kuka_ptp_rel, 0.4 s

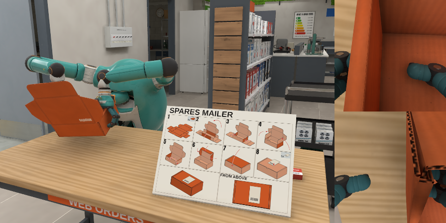R joints 123 70 -83 110 106 -85 -21, 476 -158 115, -3 3 -100, 4 100 2, 49, tips 0 -31 130, 12 35 131, -12 35 131. L joints 125 57 -87 111 -94 84 -11, 520 104 95, 26 10 -96, -3 -99 -11, 39, tips 0 28 129, 12 -28 131, -12 -28 131. Torso joints 377. Base. Camera 1725 821 501, -92 -31 -24, -32 95 -1

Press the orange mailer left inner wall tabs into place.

R: PTP_REL {A1 -0.18, A2 -3.70, A3 -0.96, A4 1.83, A5 -7.63, A6 3.20, A7 5.99}
R: GRIP(24.7)
R: SET_thumb({thumb_x 0.0, thumb_y 12.2, thumb_z -5.9})
R: SET_index({index_x 0.0, index_y -11.2, index_z -3.6})
R: SET_middle({middle_x 0.0, middle_y -10.1, middle_z -3.4})
L: PTP_REL {A1 -2.75, A2 1.93, A3 -1.37, A4 2.80, A5 -8.83, A6 -4.24, A7 2.73}
L: GRIP(36.6)
L: SET_index({index_x 0.0, index_y 1.1, index_z -0.3})
L: SET_middle({middle_x 0.0, middle_y 1.5, middle_z -0.8})
